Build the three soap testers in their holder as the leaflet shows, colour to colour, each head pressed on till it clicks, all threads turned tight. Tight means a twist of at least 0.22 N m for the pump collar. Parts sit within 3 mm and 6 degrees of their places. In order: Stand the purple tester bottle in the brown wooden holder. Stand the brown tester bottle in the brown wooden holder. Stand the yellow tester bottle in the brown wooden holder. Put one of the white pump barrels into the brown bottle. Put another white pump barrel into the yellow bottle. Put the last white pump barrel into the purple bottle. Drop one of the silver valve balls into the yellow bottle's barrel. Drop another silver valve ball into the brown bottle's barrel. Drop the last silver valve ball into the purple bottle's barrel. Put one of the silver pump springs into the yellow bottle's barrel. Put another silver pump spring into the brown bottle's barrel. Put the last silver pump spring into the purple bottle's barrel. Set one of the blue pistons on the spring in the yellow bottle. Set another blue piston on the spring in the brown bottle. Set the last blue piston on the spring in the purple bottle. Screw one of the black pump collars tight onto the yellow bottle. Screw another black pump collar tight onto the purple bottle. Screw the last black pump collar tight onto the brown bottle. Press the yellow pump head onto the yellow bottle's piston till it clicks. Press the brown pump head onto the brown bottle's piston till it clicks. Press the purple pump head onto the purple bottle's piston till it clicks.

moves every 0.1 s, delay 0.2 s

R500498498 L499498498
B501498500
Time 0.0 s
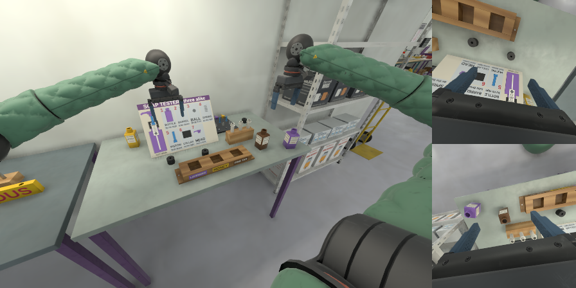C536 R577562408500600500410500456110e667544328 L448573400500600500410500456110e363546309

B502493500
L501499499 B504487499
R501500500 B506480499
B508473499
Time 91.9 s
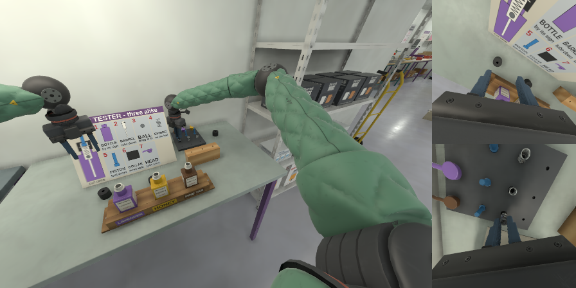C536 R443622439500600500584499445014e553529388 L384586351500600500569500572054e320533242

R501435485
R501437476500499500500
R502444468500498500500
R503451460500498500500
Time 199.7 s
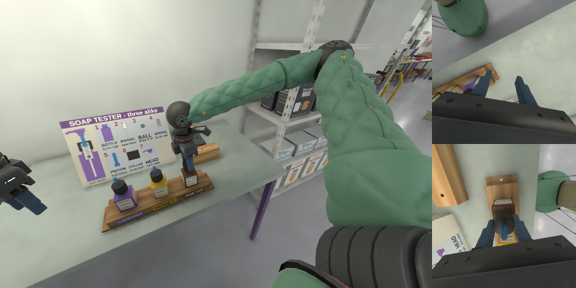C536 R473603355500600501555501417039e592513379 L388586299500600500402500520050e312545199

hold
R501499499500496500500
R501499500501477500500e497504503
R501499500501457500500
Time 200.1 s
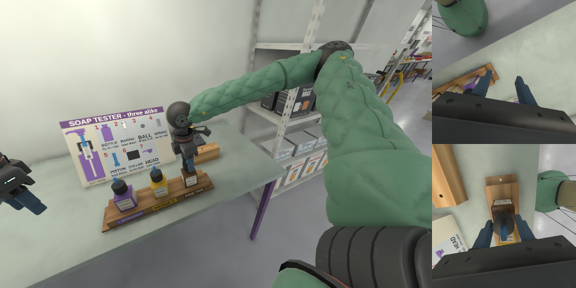C536 R473604355500600500555500417047e592514379 L388586299500600500402501520050e312545199

R501498500500447500500e499510504
R501499500499445500500
R501499499500446500500e499511504
R501499499500445500500
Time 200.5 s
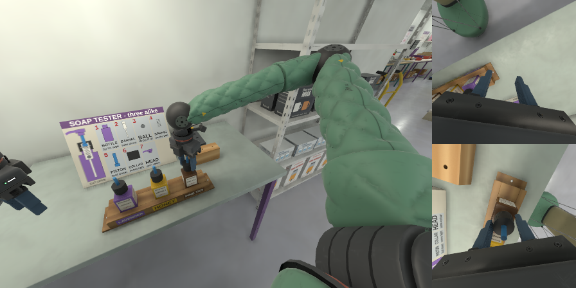C536 R473604355500600500590500456047e593516380 L388586299500600500402501520050e312546199

R501498499500444500500e499510504
R501499499500444501500
R501499499500444501500e499509503
R502499500500446500500
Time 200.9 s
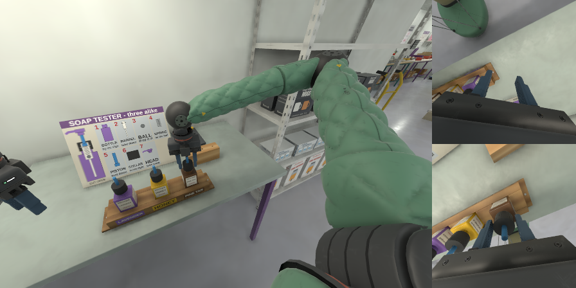C536 R473604355500600500595500533047e593520381 L388586299500600500402500520050e312545199

R501498500500444500500e497508503
R501499499500445500500
R501499499500444500500e497509503
R502500499500445500500
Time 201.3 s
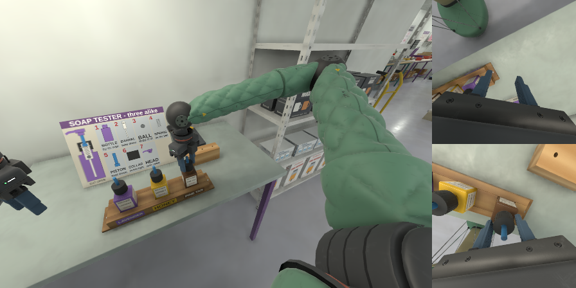C536 R473604355500600500542500591047e594523382 L388586299500600500402500520050e312546199

R502499499500444500500e499510503
R502499499500444500500
R501499499500446500500e498508503
R501499500500448500500
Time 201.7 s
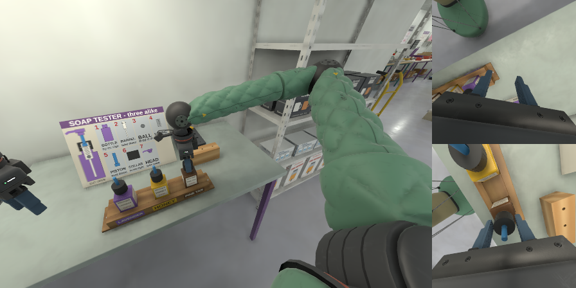C536 R473604355500600500463500593047e594526382 L388586299500600500402501520050e312545199

R501498500500467500500
R502499500499488500500
hold
R501499499
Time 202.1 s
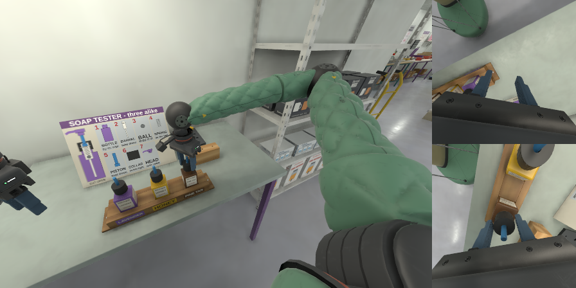C536 R473604355500600500413500549047e594529383 L388586299500600500402501520050e312546199

hold
R501499499500500500485
hold
hold
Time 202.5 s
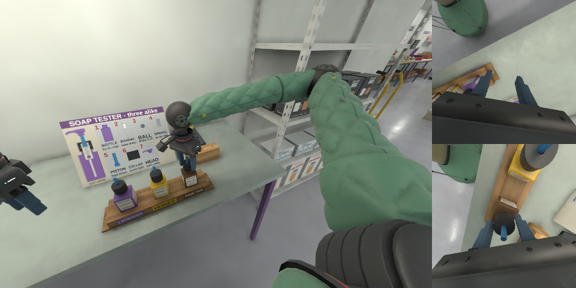C536 R473604354500600500412501548047e594529383 L388586299500600500402500520050e312546199

hold
hold
R502499499501500501492
R501499499501512501500e497497500
R501499500500534500500
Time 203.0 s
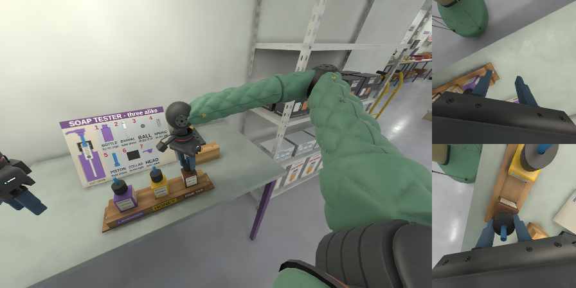C536 R473604355501600499412501548039e594529383 L388586299500600500402500520050e312546199

R501499500500549500500
R501499500500555500500e497496500 L501499500
R502499500500555500500
R502499500500557500500e496492499
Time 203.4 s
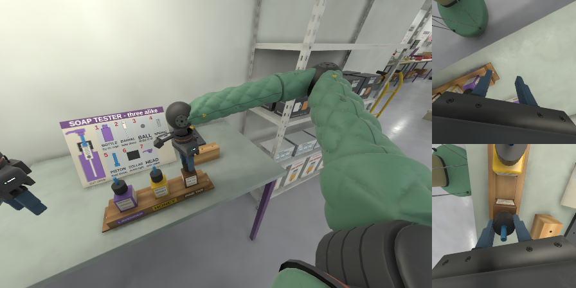C536 R473604355500600500439500579039e594528383 L388586299500600500402500520050e312546199

R502499500501556500500
R502499499501555499500
R502499500500555499500e495494500
R502499500500556500500
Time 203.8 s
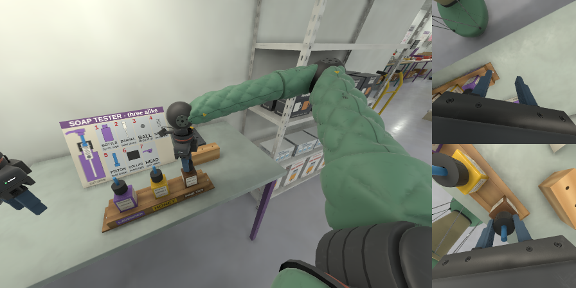C536 R473604355500600499506501600039e594525382 L387586299500600500402500520050e312545199

R502499499500555500500e495492499
R502499499500556499500
R501499499500556499500
R501499499500555499500e493492500
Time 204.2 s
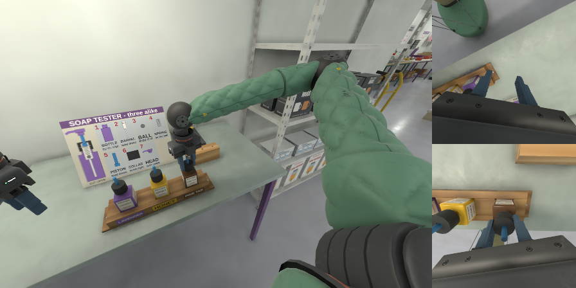C536 R473604355499600500582501557039e594521381 L387586299500600500402501520050e312546199

R502499499500556500500
R502499499500556500500e495492499
R502499499499555500500
R501499499499556500500e494492499
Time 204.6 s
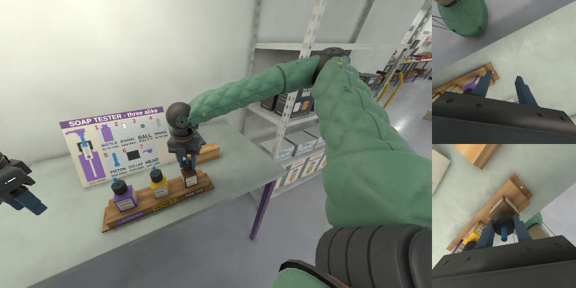C536 R473604355500600501598500479039e593518380 L387587299500600500402500520050e312546199

R502499499499543500500
R502499499499521500500
hold
hold
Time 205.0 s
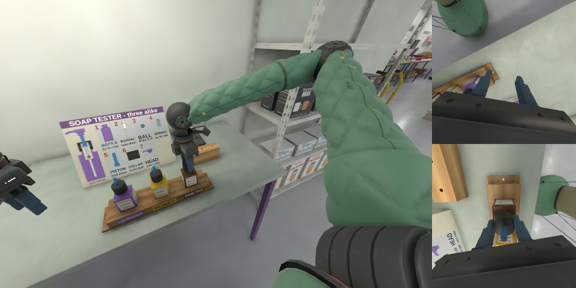C536 R473604355500600501558501418039e592514379 L387586299500600500402500520050e312546199

R501499499500500499510
R501499499500500499508
hold
hold
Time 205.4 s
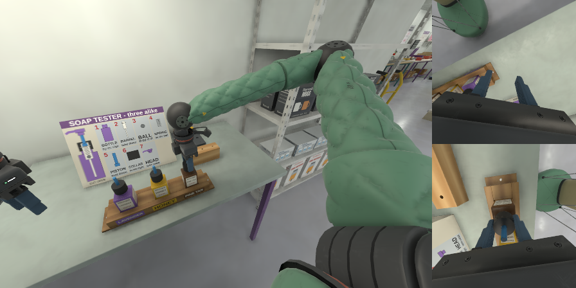C536 R473604355500600501553501415047e592514379 L387586299500600500402500520050e312545199

R502499500499497500500
R502499500500479500500
R501499500500459501500e499508503
R501499499500450500500
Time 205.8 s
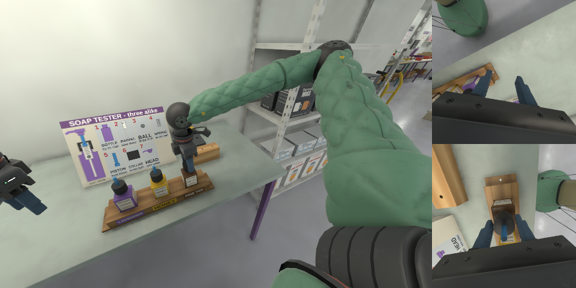C536 R473604355500600500555500416047e592514379 L387586299500600500402501520050e312546199

R501498499500448500500
R501499499500448500500e499513505
R501499500500448500500
R501499500500448500500e499510504
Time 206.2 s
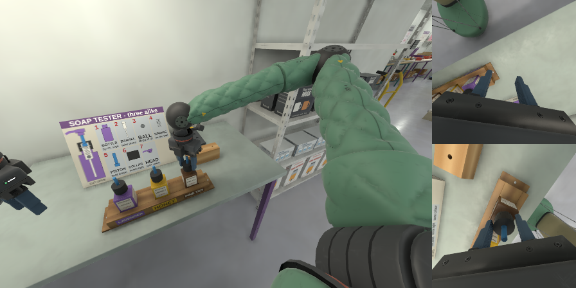C536 R473604355500600500595500468047e593517380 L387586299500600500402500520050e312546199

R501499499500447501500
R501499499500448501500e499507502
R501499499500448500500
R501498499500448500500
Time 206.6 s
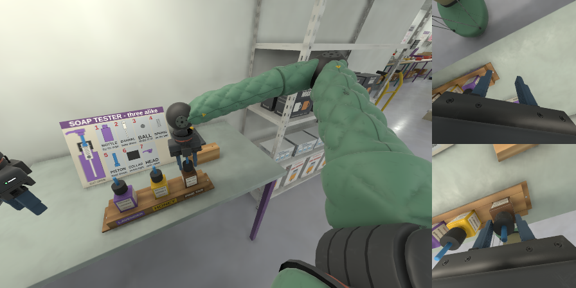C536 R473604355500600500591500542047e593521381 L387587299500600500402501520050e312546199

R501499499500448500500e499511504
R502499500500447500500
R502499500500447500500e499509503
R502499499500448500500
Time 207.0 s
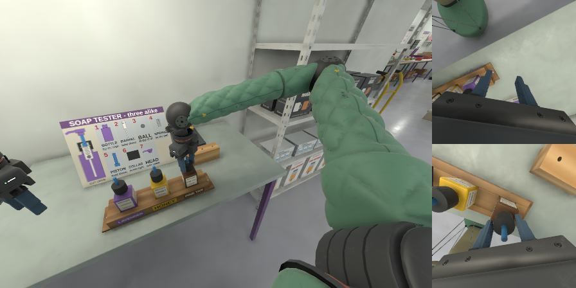C536 R473604355500600500536500593047e594524382 L387586299500600500402501520050e312546199

R501499499500447500500e498508503
R501499499500448500500
R501499499500449500500e497506502
R502499499500449500500
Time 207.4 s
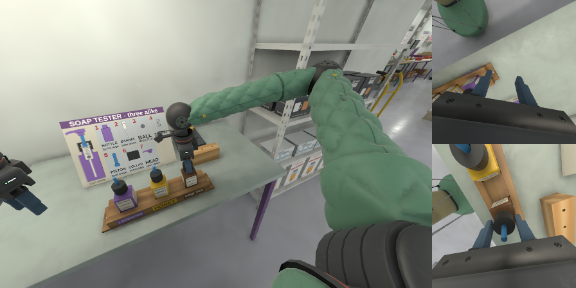C536 R473604355500600500461500592047e594527383 L387587299500600500402500520050e312546199

R502498500500452500500
R501499500500469500500e499507503
hold
R501499499
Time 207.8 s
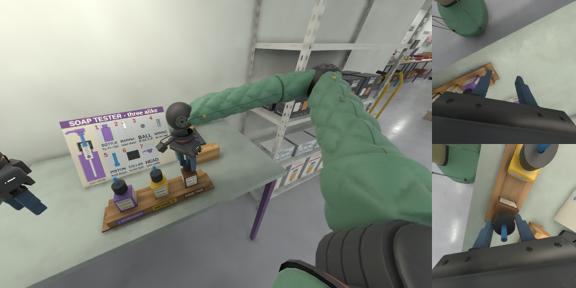C536 R473604355500600500409500542047e595530383 L387586299500600500402501520050e312546199

hold
R501498499500500500486
hold
hold
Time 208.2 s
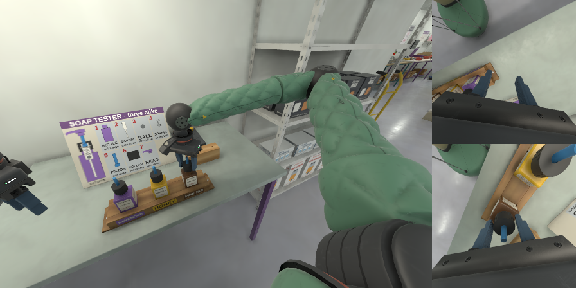C536 R473605354500600500405500532047e594530383 L387587299500600500402501520050e312546199

R502499500
R502499500500512501500
R502499500500534501493e498496499
R501499499500550500500
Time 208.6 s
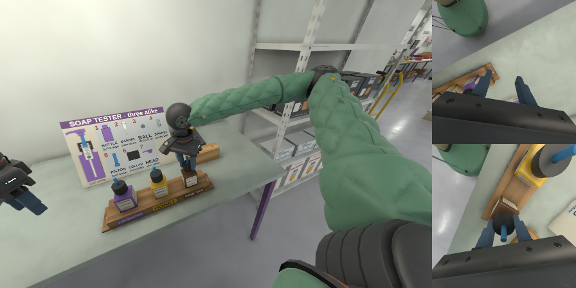C536 R473604355500600500406500533039e594530383 L387587299500600500402501520050e312546199

R501499499500555500500
R501499499500556500500e496496500
R501499500500556500500
R501499500500556500500e496494500
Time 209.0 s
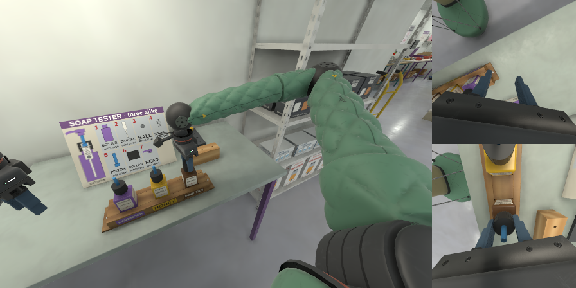C536 R473604355500600500450500586039e594528383 L387587299500600500402501520050e312546199

R502499500500555500500
R502499499500556500500e498494500
R502499499500557500500
R502499499500557500500e495492499
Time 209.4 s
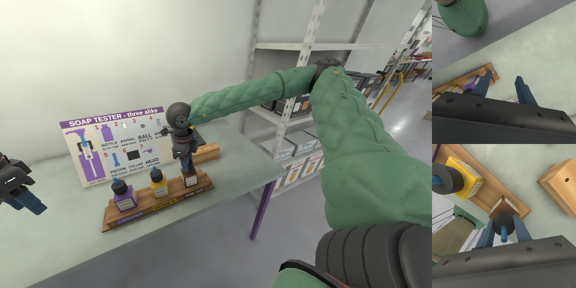C536 R473604355500600500527500596039e594525382 L387586299500600500402500520050e312546199

R502499499500555500500
R502499499500556499500e494493500
R502499500500555499500
R501499500500556500500e495494500
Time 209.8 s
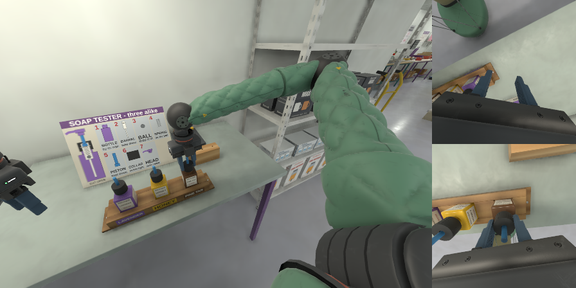C536 R473604355499600500589501546039e594522381 L387587299500600500402501520050e312546199

R502499500500555500500
R502499499500555500500e495492499
R502499499500556499500
R501499499500544499500e492492500
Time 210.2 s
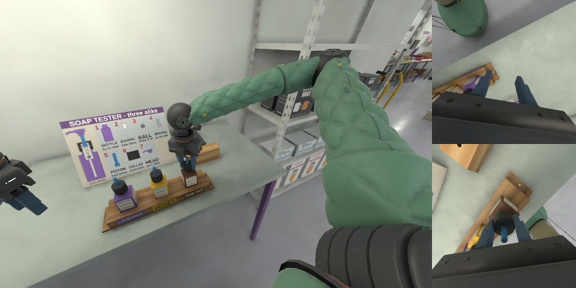C536 R473605355499600500597501477039e593519380 L388587299500600500402500520050e312546199

R502499499500523500500
R502499500500508500500
hold
hold
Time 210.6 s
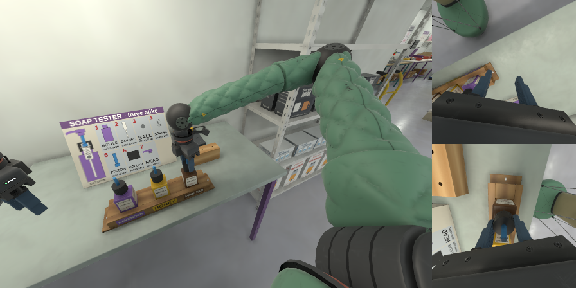C536 R473605355500600500568501427039e592515380 L388587299501600500402501520050e312546199

R502499500500507500500
R502499500500512500500
R502499499500510500500
hold
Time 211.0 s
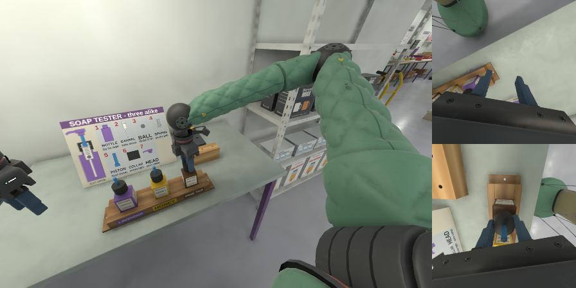C536 R473605355500600500564500423039e592515380 L388587299500600500402500520050e312546200

hold
R502499499500503500511
hold
hold
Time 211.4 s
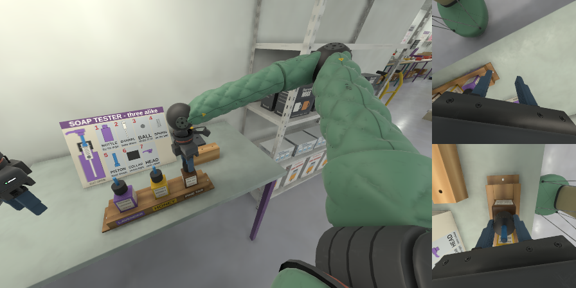C536 R473605355500600500561500420039e592515379 L387587299500600500402501520050e312546199

hold
R501497500
R501486500
R501473500500499500500
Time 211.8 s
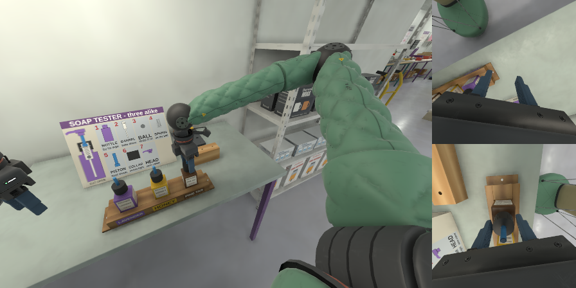C536 R473605355500600500559500419050e592515380 L387587299500600500402500520050e312546199

R501458502500496500500e505485493
R500453507500491500500e506484492
R498467520501478501500e504497497
R497490534501465501500e501512504
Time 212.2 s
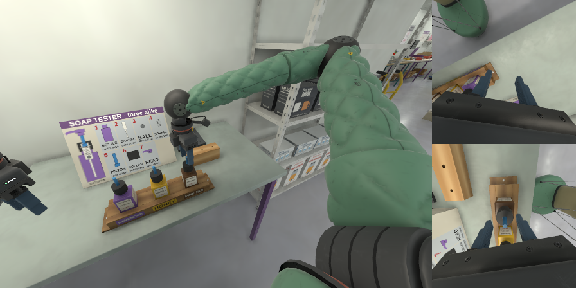C536 R473592356500600500562500421050e594511377 L387587299500600500402501520050e312546199

R496504542501458500500
R496507543502456500497
R496508541503456500500
R496508540503457500500e494517508
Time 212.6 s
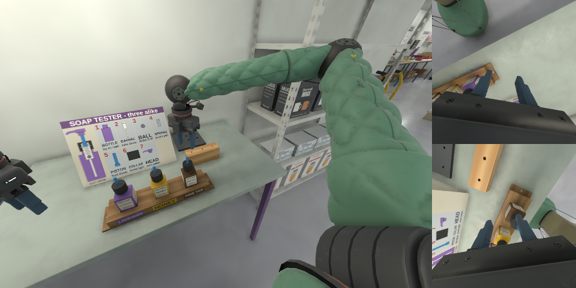C536 R471587368499600501589501454050e596512378 L387586299500600500402500520050e312546200

R496507540503457500500e493514507
R496508541503456499500e493514507
R496509541503456499500e491517508
R496510541503457499500e490517508
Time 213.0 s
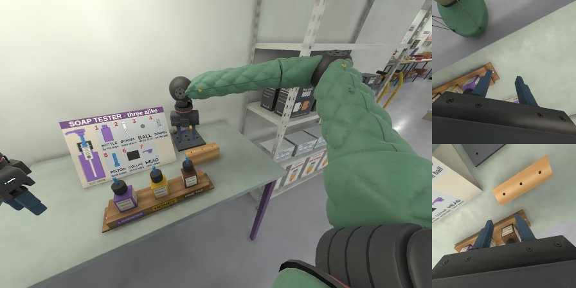C536 R469592388498600504597501524047e596519380 L387587299500600500402500520050e312546199

R496510541503457499500e488516508
R496510541503456499500e486516508
R496509540504457498500e487513507
R496510541504456498500e483514508
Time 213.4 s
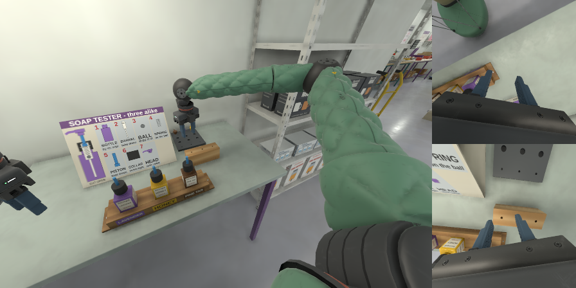C536 R466596405497600505564498577047e593525382 L387587299500600500402500520050e312546199

R496510540504456498500e483515508
R496511540504457498497e482515508
R496511541504457497500e480515508
R496512542504456497500e478515508
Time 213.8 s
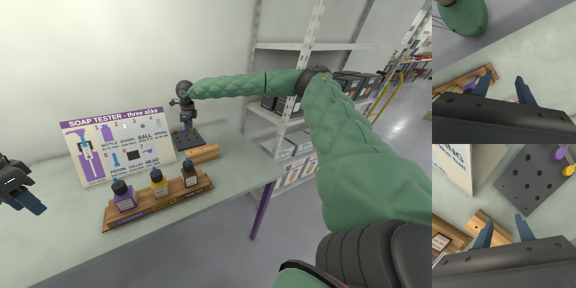C536 R464601423496600508505492600047e589530385 L388587299500600500402500520050e312546199

R496512542504456497500e476515508
R496512540504457497500
R495511540504457496500
R496512541505456496500
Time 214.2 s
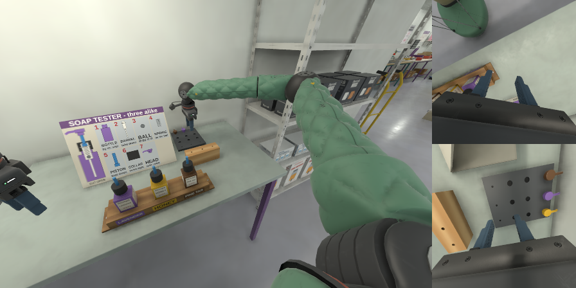C536 R462606439495599510451489587044e583535387 L388587298500600500402500520050e312546199

R496512541505456496500
R496513540505457496500e470515506
R496513540505457495500
R496514540505458495500
